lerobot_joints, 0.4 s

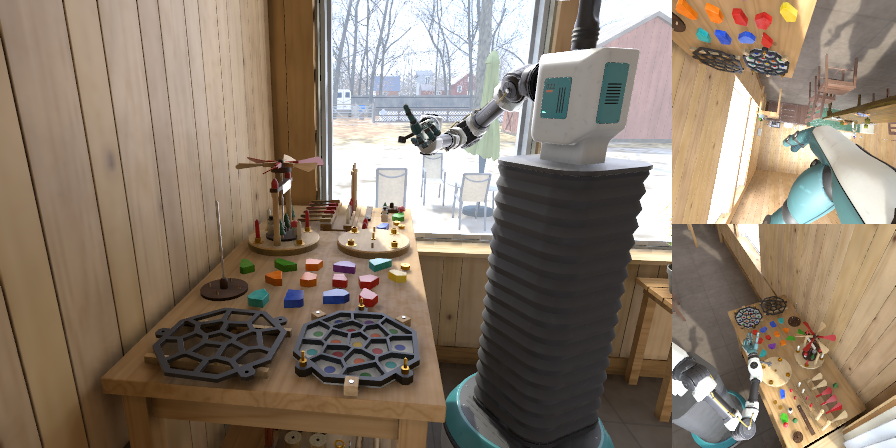R joints -21 58 126 -43 18 -56, 414 -187 420, 75 41 51, 11 69 -72, 96, tips 15 -12 123, 24 105 124, 6 106 125, -10 40 66, -21 39 59. Torso joints 461. Base. Camera 1103 867 489, -38 -88 -29, -92 39 0
{"j1.pos": -20.8, "j2.pos": 58.0, "j3.pos": 126.2, "j4.pos": -43.4, "j5.pos": 17.9, "j6.pos": -56.3, "grip.pos": 100, "thumb_x.pos": 15.1, "thumb_y.pos": -12.3, "thumb_z.pos": 123.0, "index_x.pos": 23.7, "index_y.pos": 105.4, "index_z.pos": 124.3, "middle_x.pos": 6.1, "middle_y.pos": 106.3, "middle_z.pos": 125.3, "ring_x.pos": -10.1, "ring_y.pos": 39.7, "ring_z.pos": 66.2, "little_x.pos": -21.1, "little_y.pos": 38.8, "little_z.pos": 59.4, "t1.pos": 461.4, "forward.pos": 0.0, "left.pos": 0.0, "turn_left.pos": 0.0}

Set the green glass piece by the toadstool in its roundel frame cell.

{"j1.pos": -32.9, "j2.pos": 61.2, "j3.pos": 125.8, "j4.pos": -18.9, "j5.pos": -5.5, "j6.pos": -37.6, "grip.pos": 100, "thumb_x.pos": 14.9, "thumb_y.pos": -12.0, "thumb_z.pos": 123.1, "index_x.pos": 23.8, "index_y.pos": 105.4, "index_z.pos": 124.3, "middle_x.pos": 5.4, "middle_y.pos": 106.3, "middle_z.pos": 125.3, "ring_x.pos": -10.2, "ring_y.pos": 39.9, "ring_z.pos": 66.5, "little_x.pos": -20.7, "little_y.pos": 38.8, "little_z.pos": 59.5, "t1.pos": 461.4, "forward.pos": 0.1, "left.pos": 0.1, "turn_left.pos": 0.0}
